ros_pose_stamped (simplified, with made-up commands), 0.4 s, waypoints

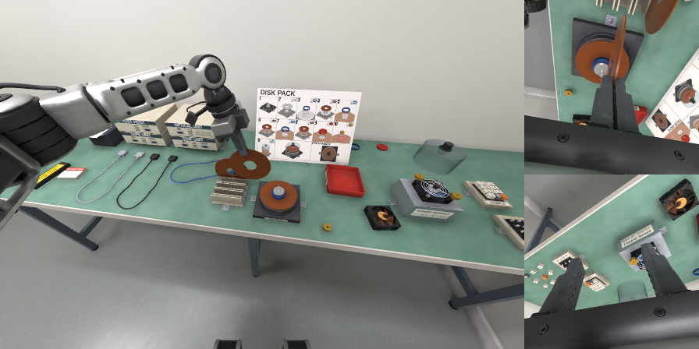R 235 -513 304, 26 -14 -96, 48 88 0, 64. L 520 53 225, 0 -28 -96, 99 -14 4, 1. Base. Head 0 46. Camera 121 0 535, 70 0 -72, 0 -100 0
right_pose: {position: {x: 0.2346, y: -0.5129, z: 0.3041}, orientation: {x: 0.246, y: 0.958, z: -0.036, w: 0.144}}
right_gripper: {position: 0.0636}
left_pose: {position: {x: 0.5199, y: 0.0534, z: 0.2247}, orientation: {x: 0.749, y: 0.647, z: -0.094, w: 0.108}}
left_gripper: {position: 0.0012}
base: {forward: 0.0000, left: 0.0000, turn_left: 0.000}
head: {pan: 0.000, tilt: 0.797}

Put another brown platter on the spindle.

right_pose: {position: {x: 0.2345, y: -0.5128, z: 0.3040}, orientation: {x: 0.246, y: 0.958, z: -0.036, w: 0.145}}
left_pose: {position: {x: 0.5110, y: 0.0011, z: 0.2095}, orientation: {x: 0.739, y: 0.642, z: 0.020, w: 0.202}}
left_gripper: {position: 0.0004}
